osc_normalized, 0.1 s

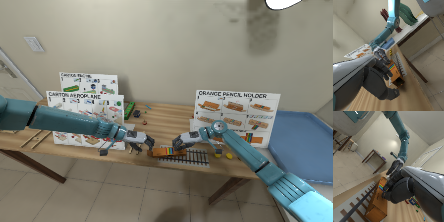R 462 -37 54, -6 49 -87, -11 86 50, 2, tips 15 38 124, 21 55 125, 4 55 125. L 445 117 70, 4 -30 -95, -11 95 -30, 36, tips 15 -14 124, 21 -65 125, 4 -66 125. Base. Head 3 41. Camera 160 4 570, 75 4 -66, 5 -100 0

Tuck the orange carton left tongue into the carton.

[0.000, 0.000, 0.000, 0.000, 0.000, 0.000, 0.86, 0.000, 0.000, 0.000, 0.000, 0.000, 0.000, 0.000, 0.000, 0.000, -0.009, 0.033, -0.008, 0.050, 0.004, 0.002, 0.33, 0.000, 0.000, 0.000, 0.000, 0.009, 0.000, 0.000, 0.010, 0.000, 0.000, 0.000, 0.000, 0.000, 0.000]
